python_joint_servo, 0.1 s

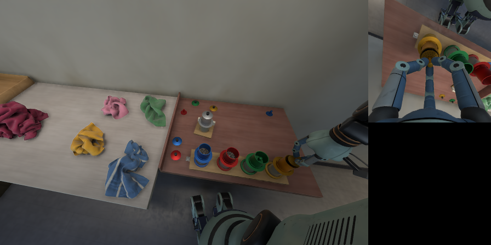R joints 54 -10 129 10 55 -130, 175 -239 984, -1 0 -100, 34 94 0, 7, tips 0 -11 146, 11 6 146, -10 6 146. Torso joints 185. Base. Camera 51 203 1426, 60 -6 -80, -10 -100 0
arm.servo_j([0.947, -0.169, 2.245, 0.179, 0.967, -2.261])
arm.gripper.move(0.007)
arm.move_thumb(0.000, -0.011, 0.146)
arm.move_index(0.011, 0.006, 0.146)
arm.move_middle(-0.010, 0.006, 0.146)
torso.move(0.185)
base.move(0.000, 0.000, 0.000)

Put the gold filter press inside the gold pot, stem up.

arm.servo_j([0.939, -0.161, 2.251, 0.180, 0.953, -2.256])
arm.gripper.move(0.000)
arm.move_thumb(0.000, -0.002, 0.142)
arm.move_index(0.001, 0.001, 0.140)
arm.move_middle(0.000, 0.000, 0.140)
